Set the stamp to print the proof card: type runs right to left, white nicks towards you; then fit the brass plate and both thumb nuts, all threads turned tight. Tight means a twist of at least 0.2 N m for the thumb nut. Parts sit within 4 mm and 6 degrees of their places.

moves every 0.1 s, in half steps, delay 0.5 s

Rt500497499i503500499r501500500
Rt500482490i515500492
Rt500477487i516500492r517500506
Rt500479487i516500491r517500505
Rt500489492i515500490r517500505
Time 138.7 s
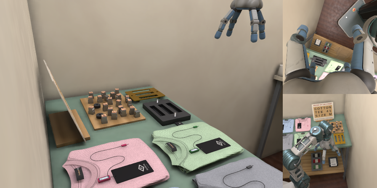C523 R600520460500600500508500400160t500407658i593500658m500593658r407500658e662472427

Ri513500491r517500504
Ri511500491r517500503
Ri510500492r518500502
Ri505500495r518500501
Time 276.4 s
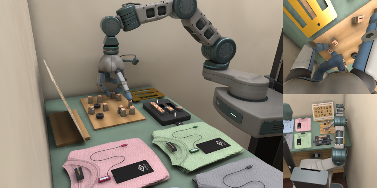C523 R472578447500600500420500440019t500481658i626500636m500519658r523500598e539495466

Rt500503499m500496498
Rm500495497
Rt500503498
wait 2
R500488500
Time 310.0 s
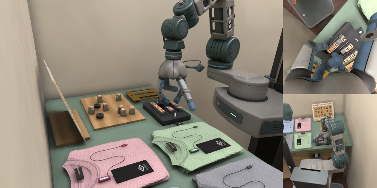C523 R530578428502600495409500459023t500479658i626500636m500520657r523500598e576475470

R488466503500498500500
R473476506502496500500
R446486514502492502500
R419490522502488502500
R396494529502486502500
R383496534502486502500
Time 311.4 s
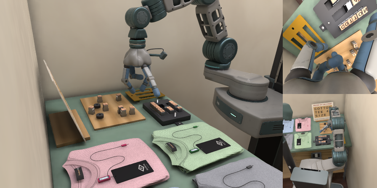C523 R495570438502600498417500445021t500480658i626500636m500520657r523500598e556482467

hold
hold
hold
hold
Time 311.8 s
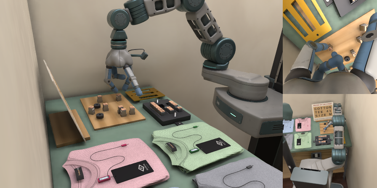C523 R480573443501600500421500438021t500480658i626500636m500520657r523500598e545488465

hold
R500500498
R497504497
R497514497
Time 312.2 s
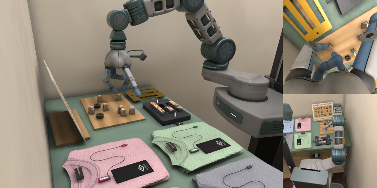C523 R479573443500600500421500438021t500480658i626500636m500520657r523500598e545488465

R500524498
R502524500
R500520500
R500510500
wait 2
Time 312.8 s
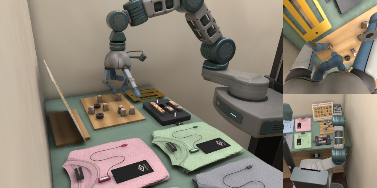C523 R479574442499600500421500438021t500480658i626500636m500520657r523500598e544489465

Rt500505500m500496500
hold
Rt500504500m500496500
hold
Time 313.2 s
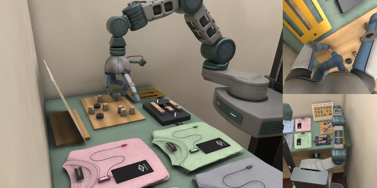C523 R479578442500600500421500438021t500480658i626500636m500520657r523500598e543490464

Rm500498500
Rt500501499m500497499
Rt500502498m500496499
Rm500495498
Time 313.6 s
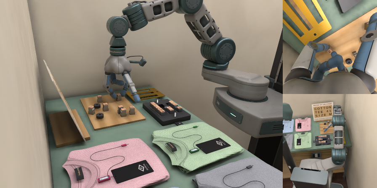C523 R479578442500600500421500438016t500483658i626500636m500518657r523500598e544490464

Rm500495498
Rt500503499m500495498
hold
hold
R500488500
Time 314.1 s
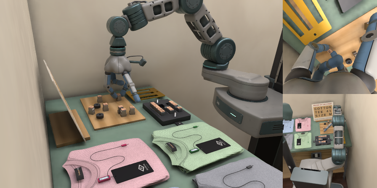C523 R479578442500600500421500438013t500484657i626500636m500516658r523500598e544490464

R500474500
R500462500
R502460500500496500500
R508468498500482500500
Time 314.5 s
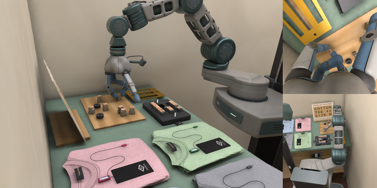C523 R479578442500600500421500438012t500484657i626500636m500516658r523500598e544490464

R518480498500462500500
R536488494498428502500
R553490490497400503500
R567492487497388505500
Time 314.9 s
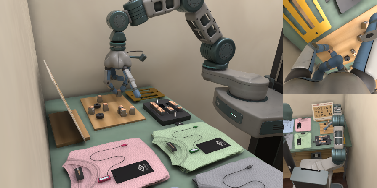C523 R479572442499600500422499438012t500484657i626500636m500516658r523500598e545488465

R575494486497386507500e566480522
R579496487499384506500
R581498486500384508500
R579500485500384508500
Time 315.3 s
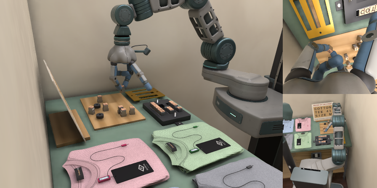C523 R484568441498600499451498413012t500484657i626500636m500516658r523500598e549485466

R579500485500386510500
R579502487502386510500
R579504485503386512500
R571506486503386514500
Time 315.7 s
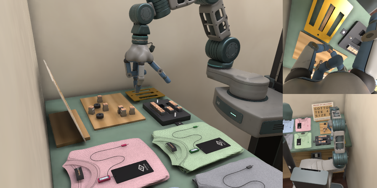C523 R500567439496600495532497405012t500484657i626500636m500516658r523500598e563480470

R561506490505390513500
R543510492504414509500
R525514494503442505500
R512516497501472504500e508506498
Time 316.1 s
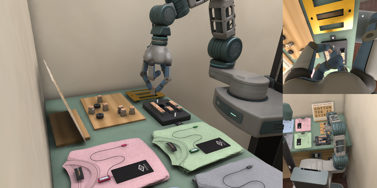C523 R517568435493599492592503460012t500484657i626500636m500516658r523500598e576475474

R504518499
R503518497
R501520496500500498500
R501516496
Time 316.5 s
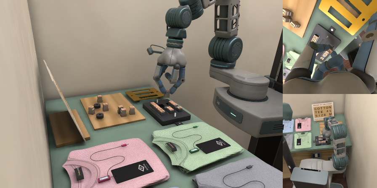C523 R528570433491599489595512529012t500484657i626500636m500516658r523500598e586473478

R500512500
R500506500
R500502500
R504500501
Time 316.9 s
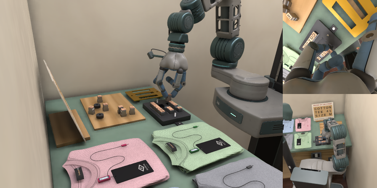C523 R529574432491599488592513536012t500484657i626500636m500516658r523500598e586474477

R507500503
R505500503
hold
R498502498504500491500
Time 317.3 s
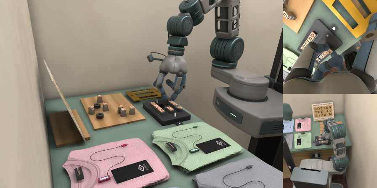C523 R529576432492599488592512536012t500484657i626500636m500516658r523500598e585474476

R493504497509500484500
R491508496511498485500
R495510495510498492500
R499510496510500498500
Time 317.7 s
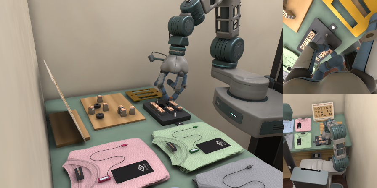C523 R530576432491599488592512536012t500484657i626500636m500516658r523500598e585474476

R500508498
R500506498502500500500
hold
hold
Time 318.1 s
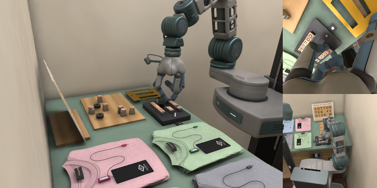C523 R529577432500600494593502537012t500484657i626500636m500516658r523500598e580475473

hold
Rt500494500m500503500
Rt500491499m500505500
Rt500489499m500506500
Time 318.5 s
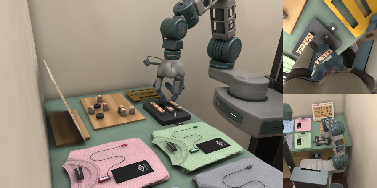C523 R529579432501600498593500537012t500484657i626500636m500516658r523500598e577476471

Rt500496500m500503500
Rt500502501
Rt500505501m500499500
Rt500505501
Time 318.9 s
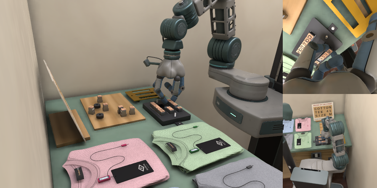C523 R529579432501600498593500537016t500482657i626500636m500516658r523500598e577476471

hold
hold
hold
hold
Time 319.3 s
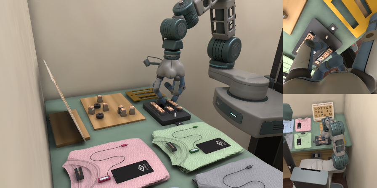C523 R529579432501600498593500537025t500476657i626500636m500521658r523500598e577476471

R500482500
R498466498
R489466496500506500500
R474478493502512500500
R450488487502520500500
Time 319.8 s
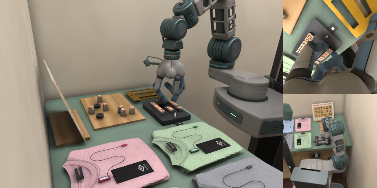C523 R529579432501600498593500537020t500480658i626500636m500520658r523500598e577476471

R426492480502528500500
R404494472500532500500
R393494468500532500500
R389496469502532500500
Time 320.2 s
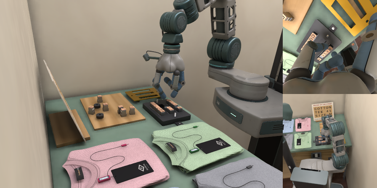C523 R527573431501600497594500534020t500480658i626500636m500520658r523500598e578475472

R389498469502532502500e419540457
R386500468500532502500e417544457
R387500470500532502500e414548455
R386502468500532502500
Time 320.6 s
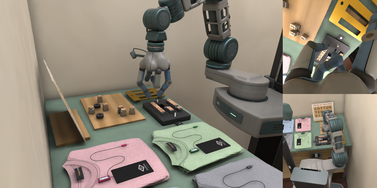C523 R511571427501600498599499515020t500480658i626500636m500520658r523500598e567478466

R391504469500532502500
R400506473501532504500
R413508476503530503500
R438510481502524502500
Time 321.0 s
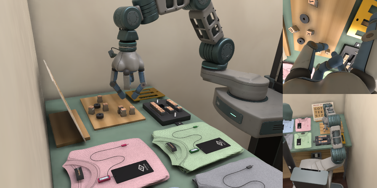C523 R487570420501600499600499491020t500480658i626500636m500520658r523500598e549486457

R462512488500516502500
R483508496
hold
hold
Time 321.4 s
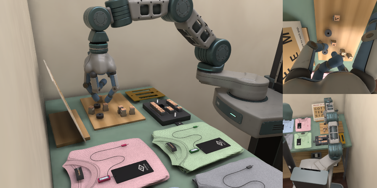C523 R465571414501600500595499469020t500480658i626500636m500520658r523500598e531497447

hold
hold
hold
hold
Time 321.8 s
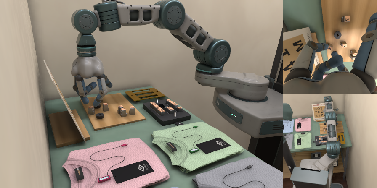C523 R458573412500600500591500459020t500480658i626500636m500520658r523500598e523503441

R500512500500498500500
R502524498500496500500
R502526498500496500500
R502520500
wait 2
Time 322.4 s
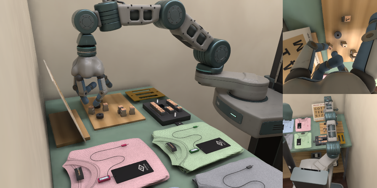C523 R458573412500600500591500460020t500480658i626500636m500520658r523500598e524503441

hold
R500500500t500504500m500496500
hold
hold
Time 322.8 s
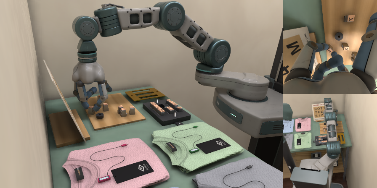C523 R458578412500600500592500461020t500480658i626500636m500520658r523500598e523504441

hold
Rt500501499m500498499
Rt500502499m500497499
Rt500503498m500496498
Rt500503498
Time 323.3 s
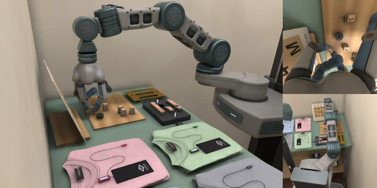C523 R458578412500600500592500461014t500483658i626500636m500517658r523500598e523504441

Rm500495497
hold
hold
R500488500
R500474500
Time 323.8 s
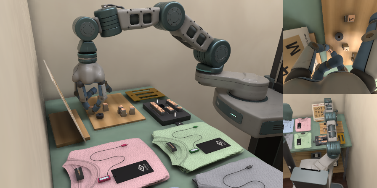C523 R458578412500600500592500461013t500484657i626500636m500516658r523500598e523504441

R500462500
R502460500
R513466501500494498500
R528478504502486498500
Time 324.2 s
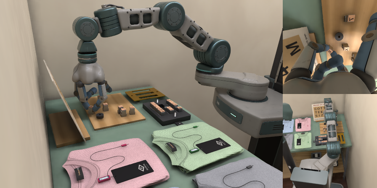C523 R458578412500600500592500461012t500484657i626500636m500516657r523500598e523504441

R556486510501476496500e536476525
R583490512501468496500
R604492518501464494500
R618494517502462491500
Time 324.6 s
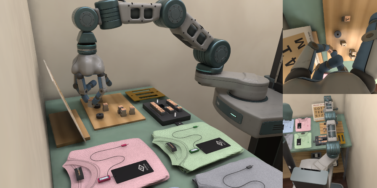C523 R458571412500600500592500462012t500484657i626500636m500516657r523500598e524502441

R623498518502462491500
R625498519500462492500
R625500519500462492500
R623502518500462492500
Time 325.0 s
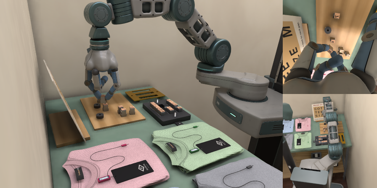C523 R472568414502600501598498480012t500484657i626500636m500516657r523500598e532496446

R612506516500462490500
R595508514500464490500
R568512510500472492500
R542514505499480494500
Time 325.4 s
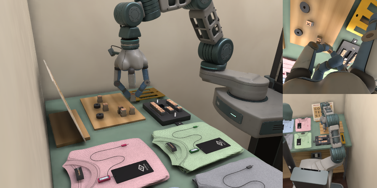C523 R497567418506600503600494507012t500484657i626500636m500516657r523500598e549486454

R521518503
R507520503
R500520500500500498500e495510497
R498520500e495512497
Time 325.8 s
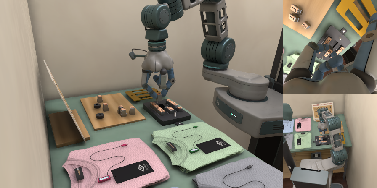C523 R519569421510599505594489533012t500484657i626500636m500516657r523500598e563479461

R500516500
R500512498
hold
R498502500
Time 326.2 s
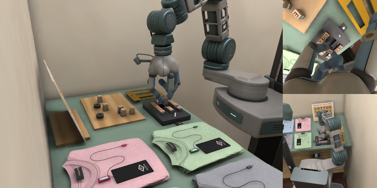C523 R523573422512599505591487539012t500484657i626500636m500516657r523500598e566478462

R496500499
R493500497
R495502497
R498502498500500502500
